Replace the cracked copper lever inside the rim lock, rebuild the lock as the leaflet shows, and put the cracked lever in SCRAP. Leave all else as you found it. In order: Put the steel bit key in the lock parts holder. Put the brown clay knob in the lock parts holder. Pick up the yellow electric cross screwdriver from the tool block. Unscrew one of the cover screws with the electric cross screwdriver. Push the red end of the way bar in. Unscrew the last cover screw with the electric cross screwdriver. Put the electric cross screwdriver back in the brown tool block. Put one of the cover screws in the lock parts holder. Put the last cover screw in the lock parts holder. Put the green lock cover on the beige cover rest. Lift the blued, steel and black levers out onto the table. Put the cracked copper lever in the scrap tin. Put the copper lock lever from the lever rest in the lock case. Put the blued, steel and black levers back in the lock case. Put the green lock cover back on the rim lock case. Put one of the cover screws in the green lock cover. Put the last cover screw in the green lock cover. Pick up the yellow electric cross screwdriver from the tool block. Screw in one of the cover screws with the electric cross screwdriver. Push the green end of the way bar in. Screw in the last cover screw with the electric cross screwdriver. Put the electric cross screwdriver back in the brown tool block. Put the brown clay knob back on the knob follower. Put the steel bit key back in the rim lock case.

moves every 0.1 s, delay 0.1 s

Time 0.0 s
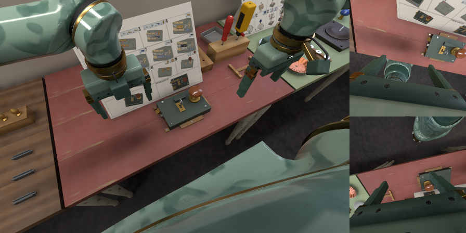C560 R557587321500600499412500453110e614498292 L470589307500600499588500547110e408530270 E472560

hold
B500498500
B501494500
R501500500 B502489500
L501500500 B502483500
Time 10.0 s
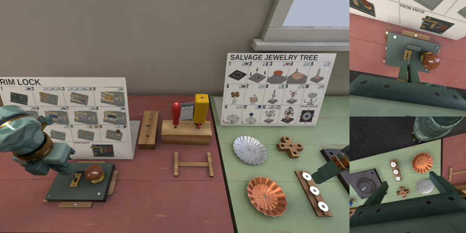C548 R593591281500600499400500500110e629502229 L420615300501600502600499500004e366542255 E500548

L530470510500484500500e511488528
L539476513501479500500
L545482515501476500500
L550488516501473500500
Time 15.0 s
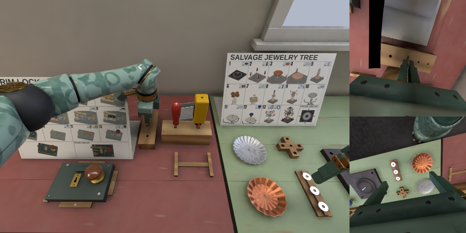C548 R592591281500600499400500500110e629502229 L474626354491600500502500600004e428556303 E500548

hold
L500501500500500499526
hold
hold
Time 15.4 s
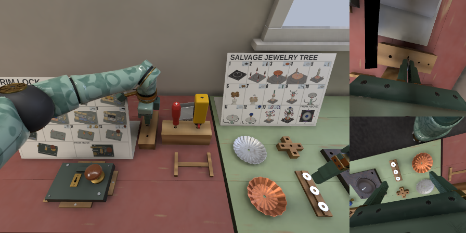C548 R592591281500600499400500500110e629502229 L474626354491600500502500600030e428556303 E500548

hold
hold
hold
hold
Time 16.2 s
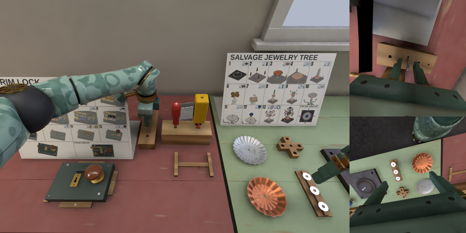C548 R592591281500600499400500500110e629502229 L474626354492600500502500600030e428556303 E500548

L500478500
L500470500
L500463500
L500460499
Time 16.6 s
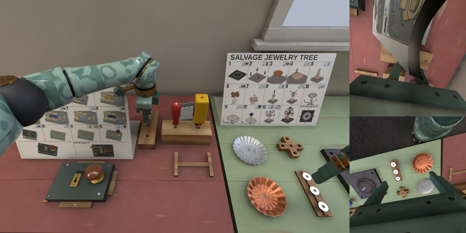C548 R592591281500600499400500500110e629502229 L474616354492600501502499600030e426548304 E500548

L500458497499499500500
L501460494499496500500
L505470483500490500500
L509482471500483499540
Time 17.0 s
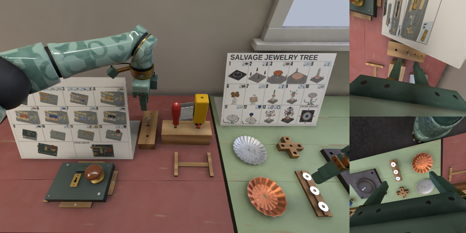C548 R592591281500600499400500500110e629502229 L474600352492600500500500600030e424541304 E500548

L511495459500476499540e485509496
L510506453500471498540
L502514453500469498510
L490517458500469498500
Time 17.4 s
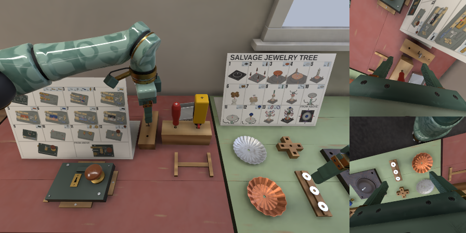C548 R592592281500600499400500500110e629502229 L478597337494600499468499595075e418543303 E500548

L475518464500469498500
L464518468500469498500
L458518470500469499500
L456518471500470499500
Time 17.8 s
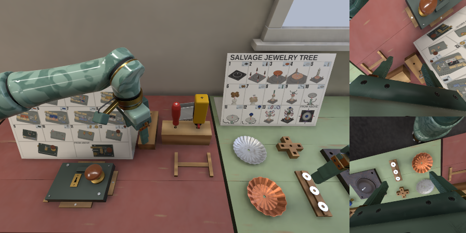C548 R592592281500600499400500500110e629502229 L467605320498600498426500567076e398554293 E500548

L456518471501470499500
L456518472501470499500
L457517473501471500500
L461515475501473500500
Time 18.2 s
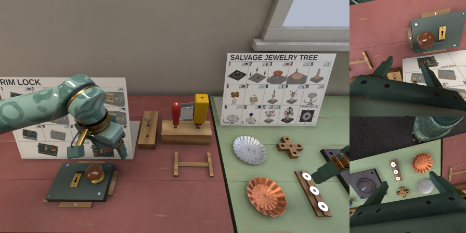C548 R592592281500600499400500500110e629502229 L451612310500600499406500533076e385559280 E500548

L471511481500480500500
L480508488500487500500
L490504494500493501500
hold
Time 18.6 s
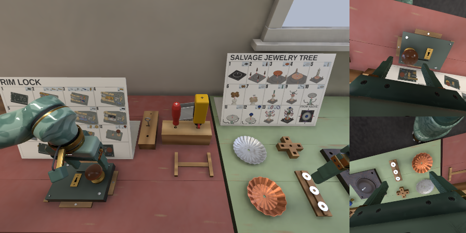C548 R593592282500600499400500500110e629502229 L438617302501600500400501503076e374560266 E500548

hold
hold
hold
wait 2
L500506500
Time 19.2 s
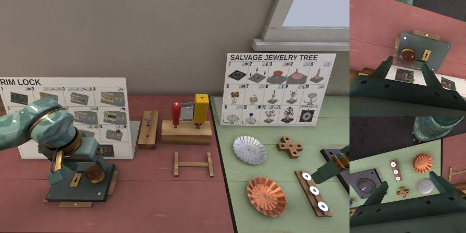C548 R592592281500600499400500500110e629502229 L437617301500600500400500501076e374560265 E500548

L500514499
L500520499
L500522500
L500517500
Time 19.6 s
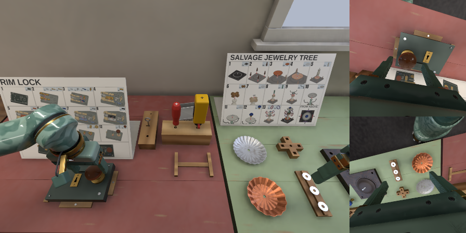C548 R592592281500600499400500500110e629502229 L437624301500600500400500501076e375563265 E500548

L500509499
L500503499
hold
L500500500
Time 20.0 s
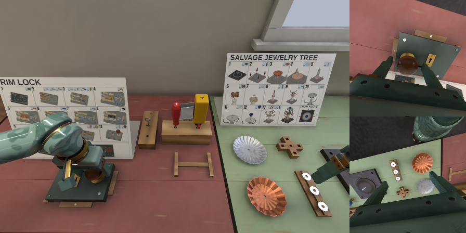C548 R592592281500600499400500500110e629502229 L437628301500600500400500501076e375564264 E500548

L500500500501500500460
L500500500501500500460
L500499500500500500460
L500499500500500500490
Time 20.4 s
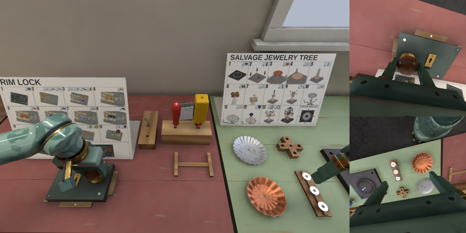C548 R592592281500600499400500500110e629502229 L437628301500600501400500501051e375564264 E500548

L500499500500500500490
L500499499500500500490
hold
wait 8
L501494500
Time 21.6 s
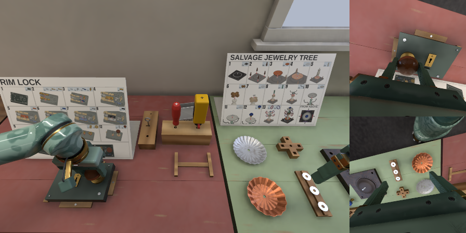C548 R592592281500600499400500500110e629502229 L437628301500600500400500501051e375564264 E500548

L501488500
L500479499
L500472500
L502469502500497500500
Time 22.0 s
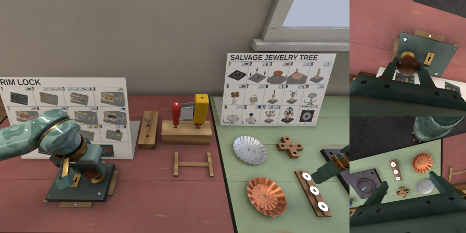C548 R592592281500600499400500500110e629502229 L437623301500600500400500501051e374562265 E500548

L506470506500493500500
L514474514500484500500
L522479523500474500500
L528482530500467500500
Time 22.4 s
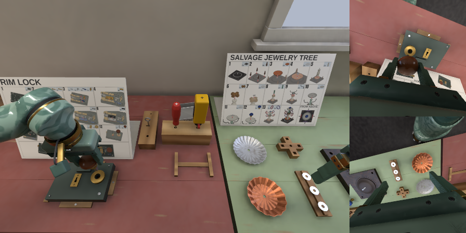C548 R593592282500600499400500500110e629502229 L440611304500600501401500489051e376559269 E500548

L531484533500464500500
L532484534500462499500e533499534
L532485534501461499500e533491532
L532487534501461500500e533489529
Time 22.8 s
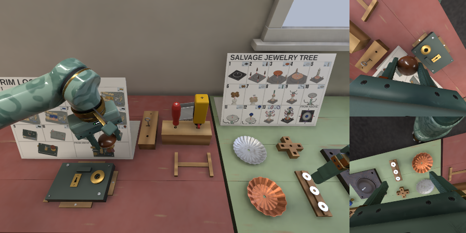C548 R592591281500600499400500500110e629502229 L454603319500600499424499435051e393559287 E500548

L531490534501462500500e535490526
L530501532501464500500e534493522
L528512530501467499500e532500517
L522525524501473499500e526509510
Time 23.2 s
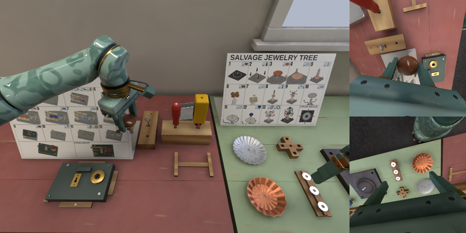C548 R592592281500600499400500500110e629502229 L468601333499600499470499405051e408556297 E500548

L516533517501479500500e521513505
L510529511501487500500e513510502
L505521506501493500500e507508501
L501510502e502505499
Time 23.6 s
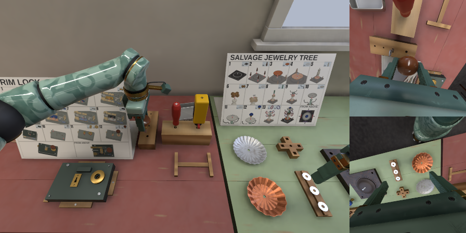C548 R592592281500600499400500500110e629502229 L474613340500600499497499400051e415560299 E500548

Le500502499
hold
L500500499
hold
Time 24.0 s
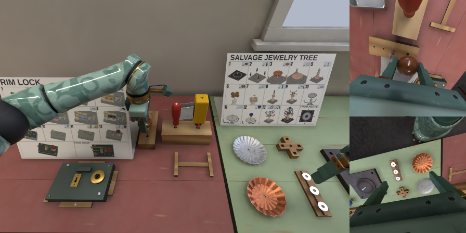C548 R592592281500600499400500500110e629502229 L474615340500600500498500400051e415561299 E500548

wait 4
L500501500
L500503500
L499504499
L499505499500499500500
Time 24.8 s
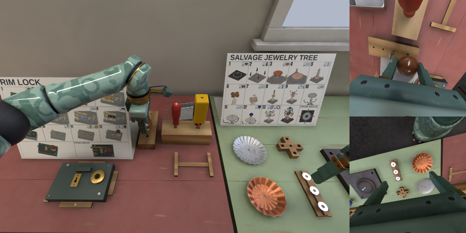C548 R592592281500600499400500500110e629502229 L474616340500600500498500400051e415562299 E500548

L500505499
L500505500
L500505500
L500505499
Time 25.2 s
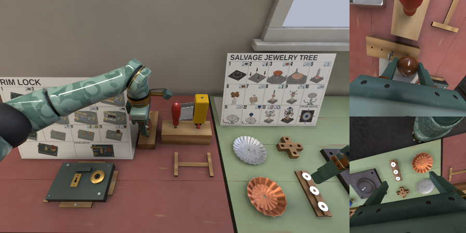C548 R592592281500600499400500500110e629502229 L474619341500600500499500400051e415563298 E500548

L500504499
L500504499
L500505500
L500505500
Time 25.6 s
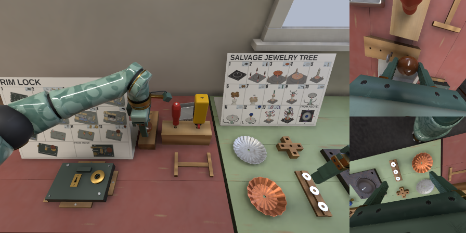C548 R592592281500600499400500500110e629502229 L474621340500600500499500400051e416564298 E500548

L500505499
L500505499
L500505499
L500505499
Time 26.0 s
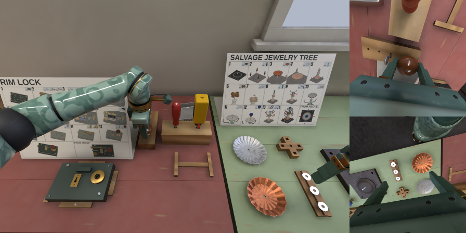C548 R592592281500600499400500500110e629502229 L474624340500600500499500400051e416566297 E500548

L500505499
L500505499
L500505499
L500504499
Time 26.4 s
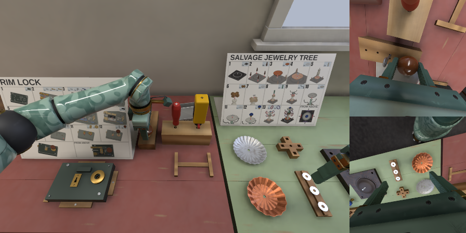C548 R592592281500600499400500500110e629502229 L474626340500600500499500400051e416567297 E500548

L500503499
hold
hold
L500500500500500500510
L500500500500500500509
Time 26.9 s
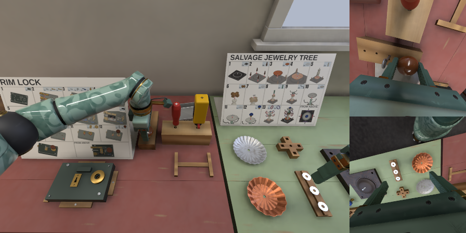C548 R592592281500600499400500500110e629502229 L474627340500600500499500400051e416568297 E500548

hold
hold
hold
hold
L499494499
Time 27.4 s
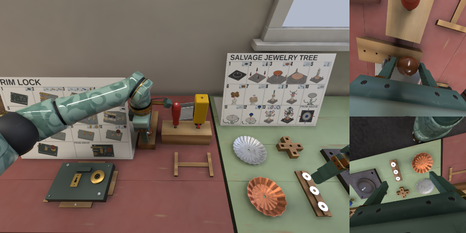C548 R592592281500600499400500500110e629502229 L474627341500600500499500400060e416568297 E500548

L499487499
L500478500500502499500
L501470501500505499500
L503463503500513499500
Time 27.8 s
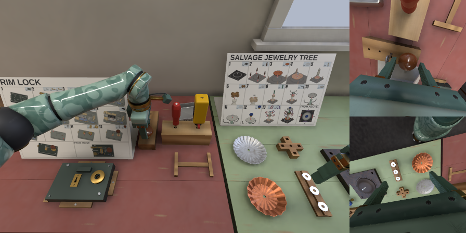C548 R592592281500600499400500500110e629502229 L474619341501600500495500400060e415563298 E500548

L504460504500522499500
L505461505499532499500
L506465506499538499500
L507471507499541498500
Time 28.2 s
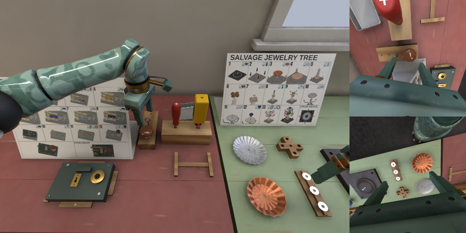C548 R592592281500600499400500500110e629502229 L476603343502600499453500412060e416551301 E500548

L507476507498541498500
L507481507498541499500
L506483507499541499500
L506485506498542499500
